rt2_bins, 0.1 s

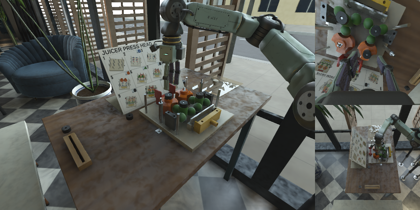R 665 71 163, 0 0 -100, -32 95 0, 53. Base. Camera 272 478 422, 64 -55 -54, -66 -75 -1

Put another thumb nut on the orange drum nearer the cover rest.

0 132 133 128 127 129 157 142 128 128 128
